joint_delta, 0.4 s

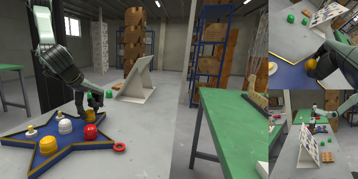R joints -12 41 57 36 -110 -105, 616 219 57, 0 0 -100, -59 81 0, 22, tips 20 27 149, 20 84 150, 8 52 83, -13 49 74. Torso joints 697. Base. Camera 1209 192 330, -90 34 -28, 35 94 3

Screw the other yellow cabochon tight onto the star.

R520372726508631842485t501511498i501489498m500500494r500501496 B500500500
